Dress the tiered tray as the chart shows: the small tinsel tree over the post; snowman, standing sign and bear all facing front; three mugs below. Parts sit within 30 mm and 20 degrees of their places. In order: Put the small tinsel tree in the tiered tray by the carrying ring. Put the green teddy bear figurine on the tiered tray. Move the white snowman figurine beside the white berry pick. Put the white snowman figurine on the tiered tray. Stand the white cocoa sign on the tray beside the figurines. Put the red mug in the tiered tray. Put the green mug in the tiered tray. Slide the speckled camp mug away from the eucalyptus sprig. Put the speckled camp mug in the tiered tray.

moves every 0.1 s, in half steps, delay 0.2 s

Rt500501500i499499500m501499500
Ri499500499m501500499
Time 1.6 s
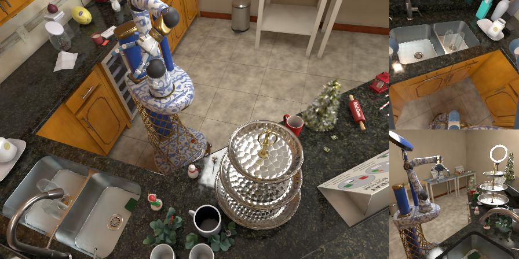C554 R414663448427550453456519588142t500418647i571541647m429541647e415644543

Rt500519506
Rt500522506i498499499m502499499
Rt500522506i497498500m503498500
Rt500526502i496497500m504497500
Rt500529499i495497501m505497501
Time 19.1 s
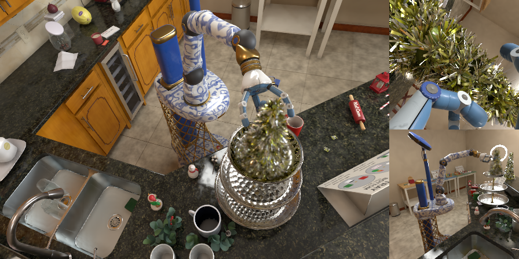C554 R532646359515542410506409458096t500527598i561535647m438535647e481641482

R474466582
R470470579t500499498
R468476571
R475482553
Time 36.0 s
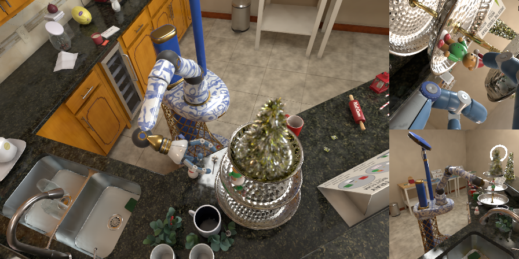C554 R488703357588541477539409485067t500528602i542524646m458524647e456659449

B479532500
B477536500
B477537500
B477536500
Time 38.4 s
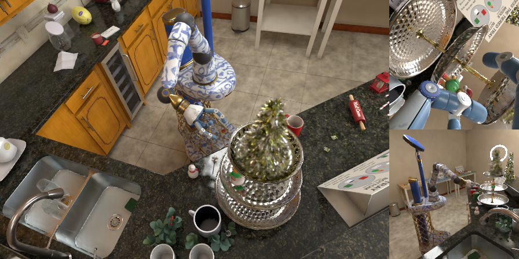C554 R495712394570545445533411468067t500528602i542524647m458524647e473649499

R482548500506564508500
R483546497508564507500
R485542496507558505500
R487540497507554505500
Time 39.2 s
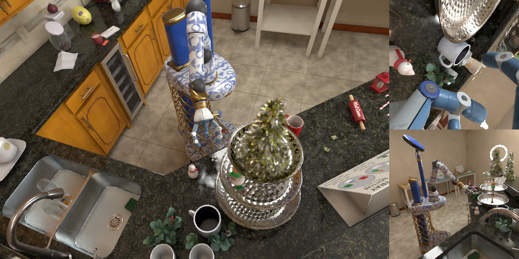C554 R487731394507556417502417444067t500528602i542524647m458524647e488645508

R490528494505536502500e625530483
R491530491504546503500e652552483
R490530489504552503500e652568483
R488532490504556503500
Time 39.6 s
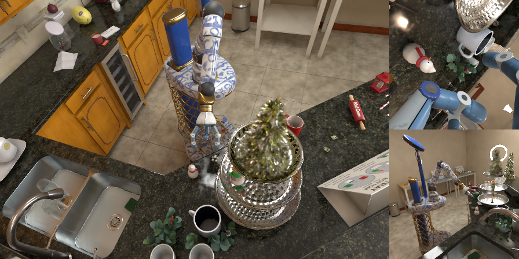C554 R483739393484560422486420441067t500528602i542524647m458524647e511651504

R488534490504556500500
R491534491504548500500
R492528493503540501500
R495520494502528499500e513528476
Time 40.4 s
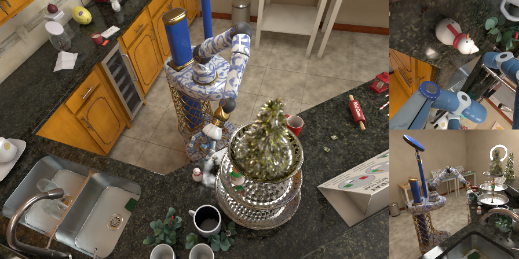C554 R478750392447564444455423454067t500528602i542524647m458524647e533669494

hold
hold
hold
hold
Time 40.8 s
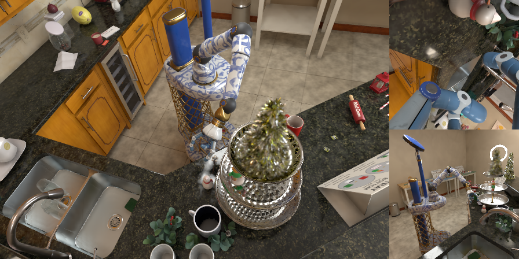C554 R478750392447564444455423454067t500528602i542524647m458524647e533669494

B501493500
B504480500
B507467500
B509457500
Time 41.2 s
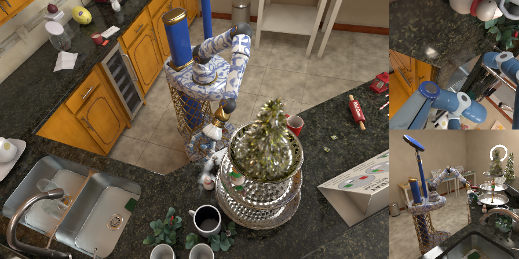C554 R476749389447564444456423454067t500528602i542524647m458524647e530669491

B510450500
B511446500
B511447500
R500500500 B510453500
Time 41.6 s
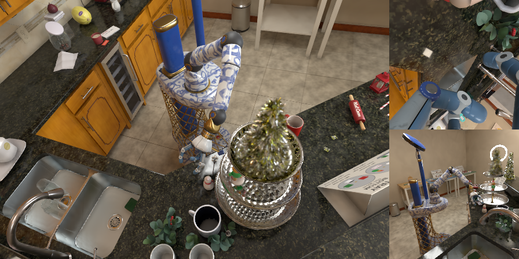C554 R462749372447564444456423454067t500528602i542524647m458524647e517669474

B508462499
B505473499
B502486500
hold
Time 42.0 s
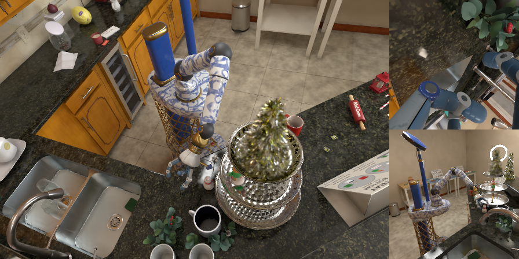C554 R450750358447564445455424454067t500528602i542524647m458524647e506669461

hold
hold
hold
hold
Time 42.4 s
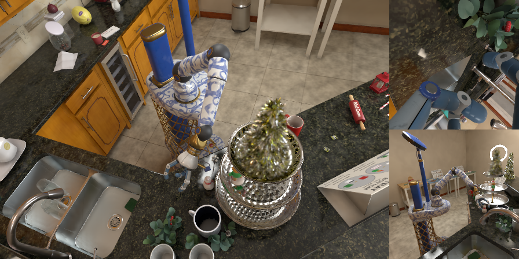C554 R450750358447564444455423454067t500528602i542524647m458524647e505669460

hold
hold
hold
R501500502500492500500
R504500504500482500500
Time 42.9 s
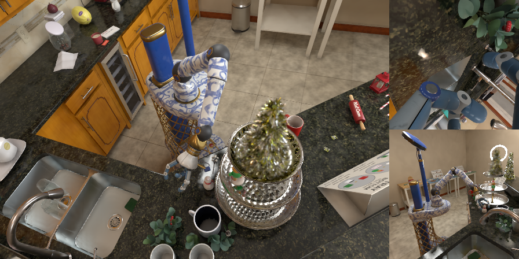C554 R450750358447564444455423454067t500528602i542524647m458524647e505669460

R505500506500472500500
R508498507500462500500
R508498507500450500500
R506500508500440500500
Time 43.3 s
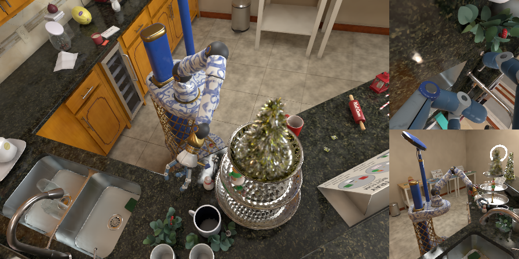C554 R452750359457564437464423447067t500528602i542524647m458524647e502664463

R504502507502436499500
R504500507502436499500
R505498506500436500500e413472482
R505500506499434498500e421486474
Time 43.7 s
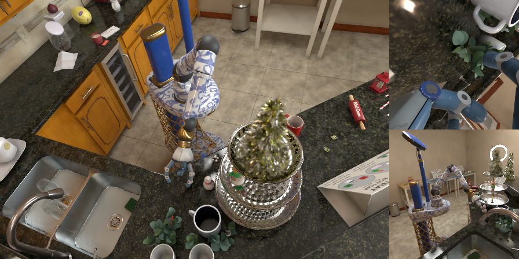C554 R454750360488564424490423436067t500528602i542524647m458524647e488656462

R504498504501434497500e436500465
R504500504502434499500
R504500504502434499500
R504502503502434499500
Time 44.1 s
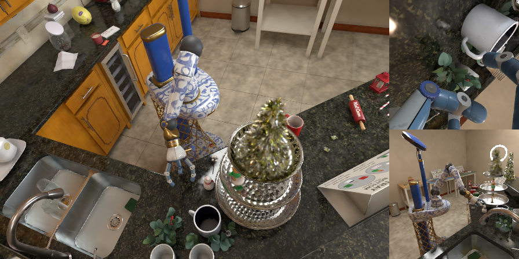C554 R457749361524564427521423440067t500528602i542524647m458524647e475656456

R502502504502434499500
R504502503502434499500
R504500500501434497500
R504500500501434497500
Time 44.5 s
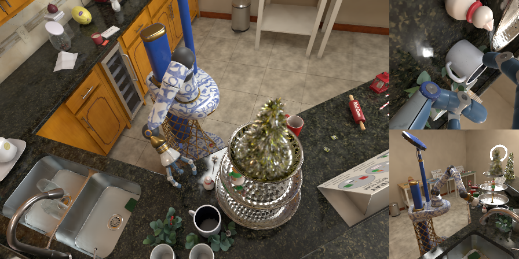C554 R459750362555565448548424456067t500528602i542524647m458524647e466663444

R504502500500436500500
R505502502500440500500e469564451
R505500502501448497500
R504500500501458497500
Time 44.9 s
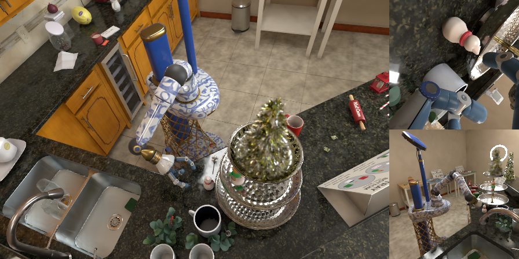C554 R461750363573565480563424483067t500528602i542524647m458524647e458676433

R504500498499472498500
R504500500499482498500
hold
R500500500500498500500
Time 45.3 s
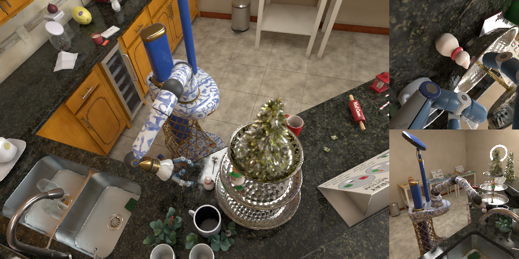C554 R462749364576564503564424502067t500528602i542524647m458524647e454684429

hold
hold
R516510497
R532518493
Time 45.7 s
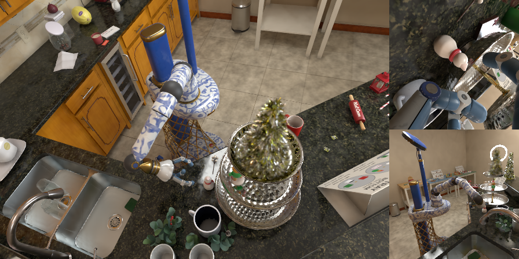C554 R462750364576564504564424503067t500528602i542524647m458524647e454684428

R543526492
R547532497
R549536500
R546536502
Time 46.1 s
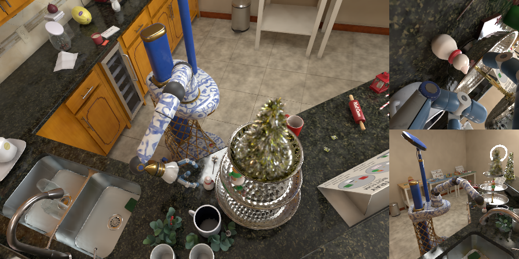C554 R470754363576564504564423503067t500528602i542524647m458524647e458686428

R538530501e528508497
R528522502
R516512501
hold
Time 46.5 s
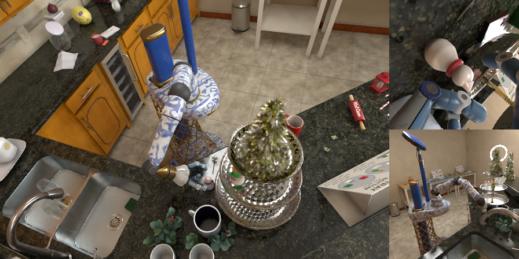C554 R479761363576564504564423503067t500528602i542524647m458524647e464687427

hold
hold
Ri494497501m506497501
Ri497498502m503498502
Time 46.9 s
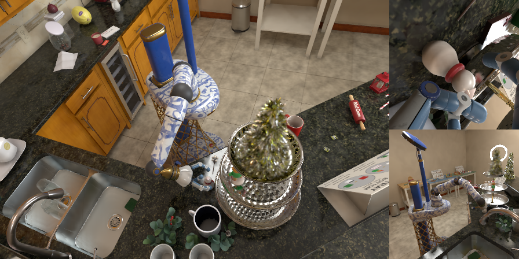C554 R480762363576564503564424502067t500528602i542524647m458524647e464687427

Ri497498502m503498502
Ri497498502m503498502
hold
Ri496498501m504498501
Ri496498501m505498501
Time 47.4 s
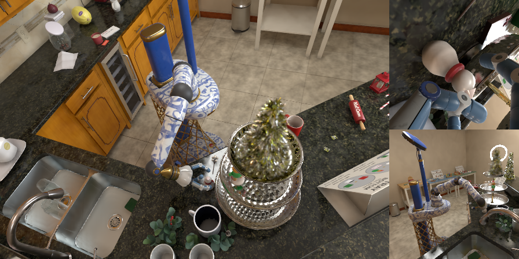C554 R480762363576564503564424503061t500528602i538522649m462521649e464687427

Ri495498501m505497501
Ri495497500m506497500
Ri494497500m506496500
Ri494496499m507496499
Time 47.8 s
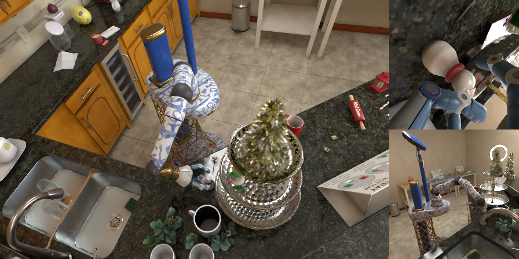C554 R480762363576564503564424503054t500528602i533519650m467519650e464687427

Ri494497500m506496500
Ri494497499m506496499
Ri495497499m506497499
Ri494497500m507497499
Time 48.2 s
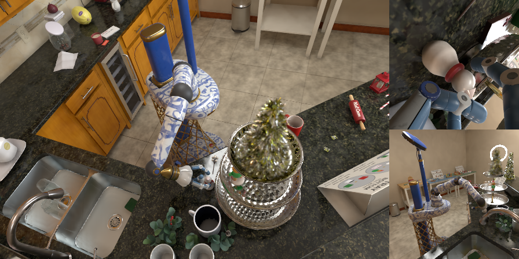C554 R480762363576564503564424503043t500528602i527516650m474515650e464687427

Ri495497500m506497499
Rm506497499
R498498501i494496499m507497498
R494482501
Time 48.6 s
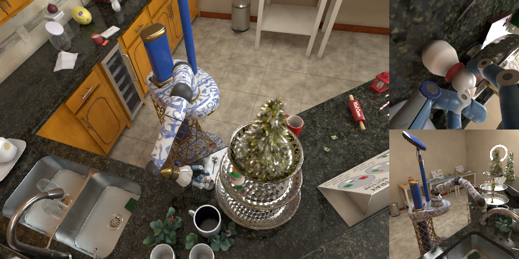C554 R480762363576564503564424503038t500528602i523513650m478512650e464687427

R487462502500502500500i494498499m506498499
R484450508500512500500m505500499
R484450512500528500500i494501499
R494466519500544500500
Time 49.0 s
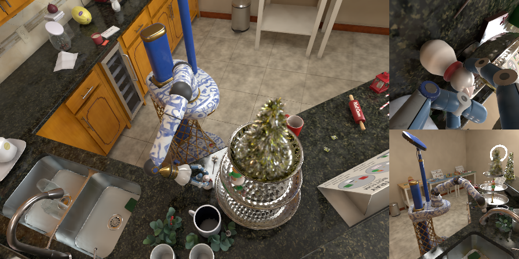C554 R478757363576564502564424501036t500528602i523511650m478510650e464682430

R503488523500556500500e536426560
R506500526500562500500e540430567
R506502526500564500500e534434573
R504502527501564502500
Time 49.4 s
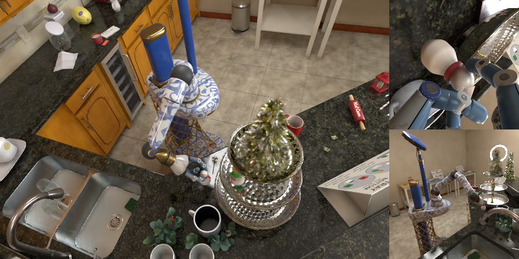C554 R477751367572564474560423479036t500528602i523512650m478511650e470666442

R506502526501564502500
R507502523501564502500
R507502523501564502500
R507502523498564501500
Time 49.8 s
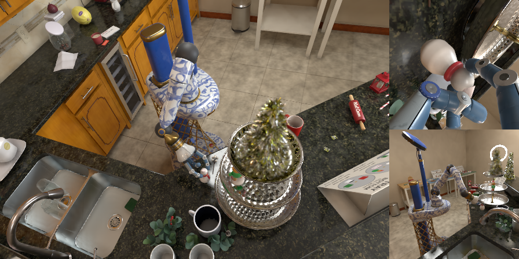C554 R478752371552564443543423453036t500528602i523512650m478511650e476654459

R509504522498566501500
R509506522501566502500e577500562
R509506522503566501500e617524565
R512502521501566502500e648552574
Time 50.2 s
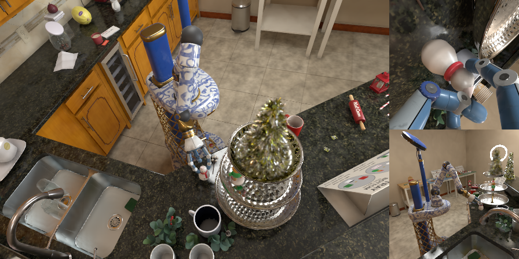C554 R478754377514564425511424437036t500528602i523512650m478511650e485650473

R513498518499566503500e652574579
R516496514496564502500
R512498512495562503500
R510506511496552502500
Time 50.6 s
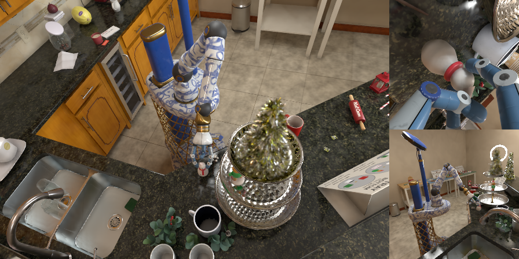C554 R478755382481566427483425436036t500528602i523512650m478511650e513662487

R510514506497538504500
R507530501499522503500
R504542498
R501536497e513522485
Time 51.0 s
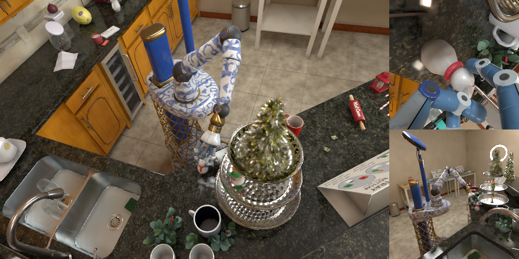C554 R479757385457564437464424447036t500528602i523512650m478511650e522671489

R502522499e505510488
R500512500
hold
hold
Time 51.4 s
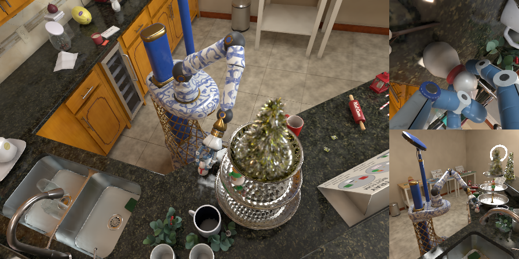C554 R479764385455564438463423448036t500528602i522513650m479512650e525675487

Rm504497499
Ri505503500m495503500
hold
Ri505503500
Ri504502499m496502499
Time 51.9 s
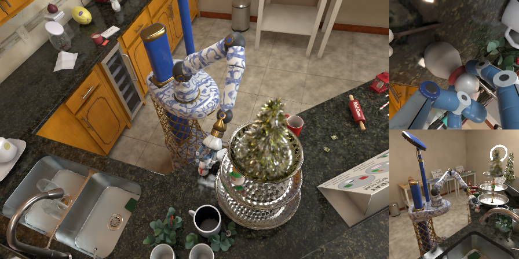C554 R479764385455564438463423447038t500528602i523514650m478513650e525675487

Ri504502499m496502499
Ri504502499
Ri504502499m496502499
R500500500i504502499m496502499
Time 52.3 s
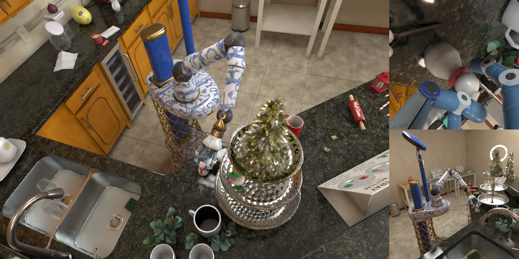C554 R479764384455564438463423447046t500528602i528517649m473516649e525675486

Ri504502499
Ri504502499m496502499
Ri504502499m496502499
Ri504502498m496502499
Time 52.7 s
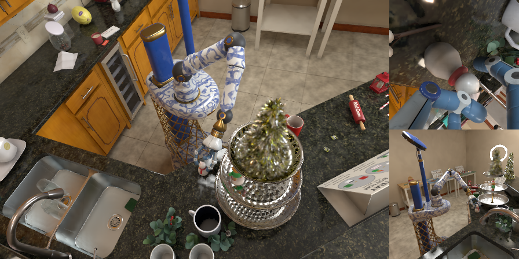C554 R479764384455564438463423447052t500528602i533519648m469518648e525675486

Ri504502499m495503500
R501498502i504502499m495503499
R508488512
R516476523e485474528
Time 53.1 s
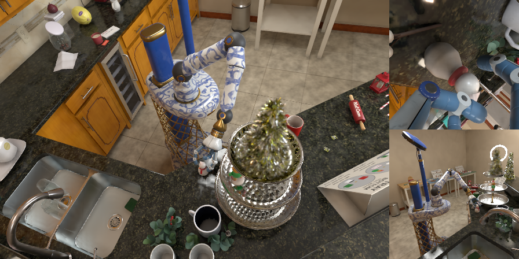C554 R479764384455564438463423447058t500528602i536521647m464521647e525675487

R525462537e473458540
R532452547m499500500e460446551
R532444547500494500500e450442553
R525444537498486501500e443444548
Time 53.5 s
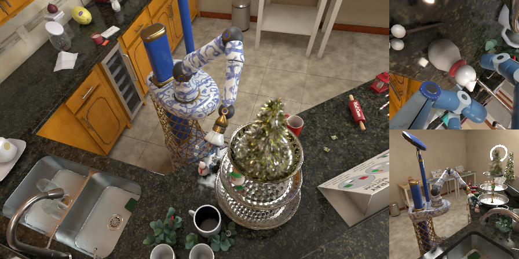C554 R484758391456564438463423447062t500528602i539522646m461522646e519666495

R502462504498470501500
R478484469498454501500
R466494454498444501500
R464496455498440501500e568568471
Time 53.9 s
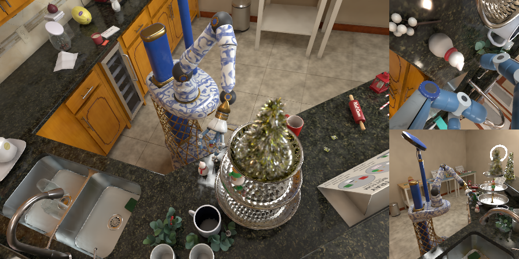C554 R487748394467564430473423442063t500528602i539522646m461522646e512659502

R464496462498438501500e550560433
R462496468496436500500e508524398
R461498475496436500500e467494378
R458498483496436497500
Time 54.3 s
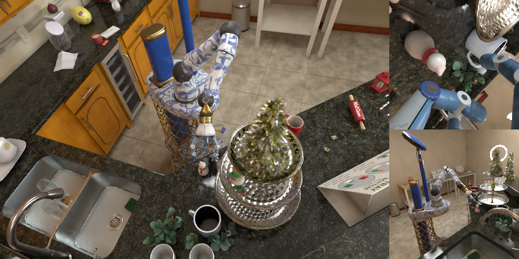C554 R480748385500563423501423437063t500528602i539522646m461522646e521669489

R460502491496436497500
R458504496496436497500
R458504501498436496500
R458504505498436496500
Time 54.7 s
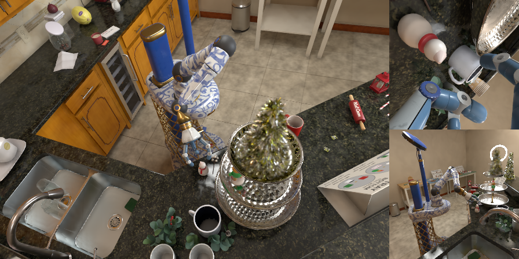C554 R472748382540561432532421448063t500528602i539522646m461522646e506668463

R458506505498436496500e413536400
R458508505500436496500e407536412
R459510502500440496500e392518435
R460508500500444496500e388506455
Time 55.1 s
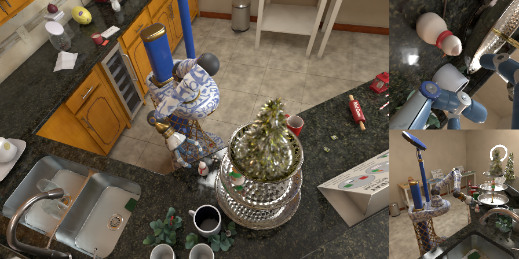C554 R466749384565560453549420466063t500528602i539522646m461522646e487673442

R468504498499450498500e408510467
R476504496499460498500e435514476
R483504497499472498500e454514485
R488502499499482498500e471508492
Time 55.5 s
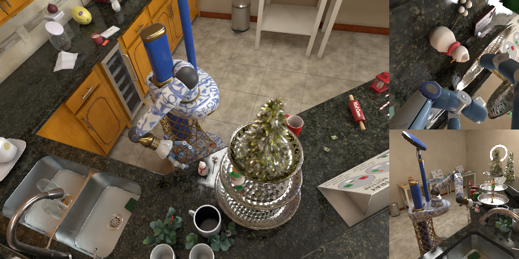C554 R458751385580558486557418489063t500528602i539522646m461522646e467675434

R496500500500492500500e485504496
hold
hold
hold
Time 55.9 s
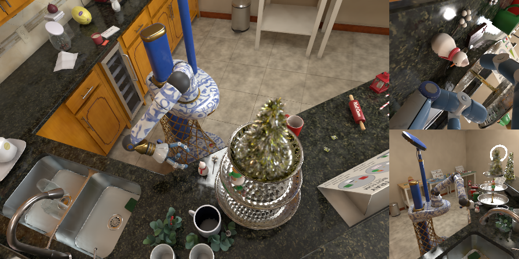C554 R457751385582557492557418494063t500528602i539522646m461522646e463677433

R513508496e499496503
R530518492e498492505
R540526491
R546530493
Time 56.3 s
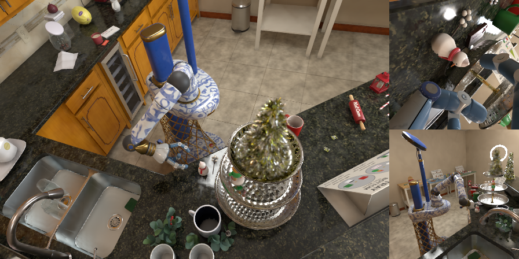C554 R459753384582557492557418494063t500528602i539522646m461522646e462676434

R548530494
R547530497
R538524497
R528518497
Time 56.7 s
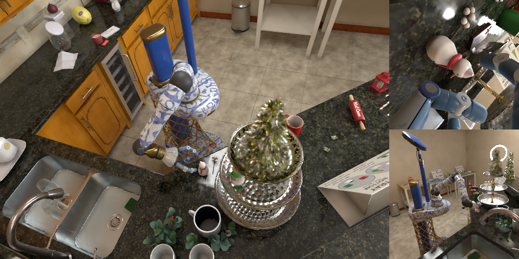C554 R469759382582557492557418494063t500528602i539522646m461522646e467677433

R515510499
hold
hold
hold
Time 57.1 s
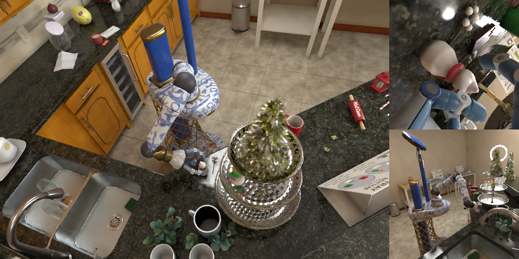C554 R474763382581557492557418494063t500528602i539522646m461522646e469678433

Ri494497500m506497500
Ri497498502m504498502
Ri497498502
Ri497498502m503498502
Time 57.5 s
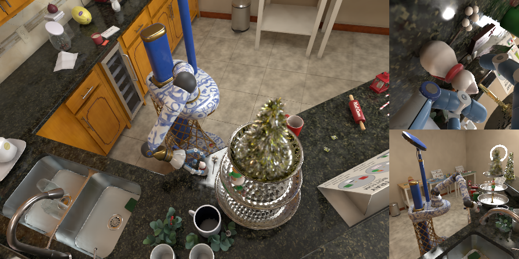C554 R474763382581558492557418494058t500528602i536521647m464520647e469678433

Rm504498501
Ri497498501m504498501
Ri497498501m504498501
Ri496498501m504498501
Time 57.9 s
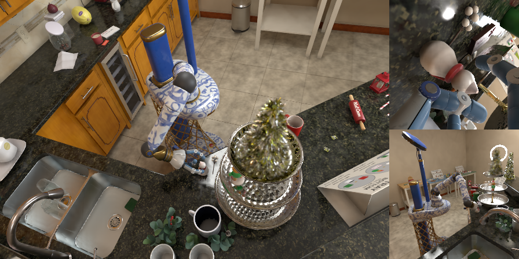C554 R474763382581558492557418494054t500528602i533519649m467519649e469678433

Ri496498501m504498501
Ri495497500m505497500
Ri494497500m505497500
Ri494497499m506497499
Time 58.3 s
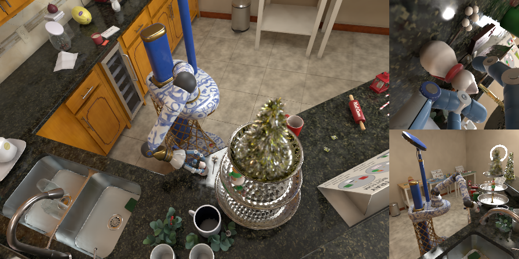C554 R474763382581558492557418494047t500528602i529517650m472516650e469678433

Ri494497499m506497499
Ri494496499m506497499
Ri495497499m505497499
Ri495497500m505497500
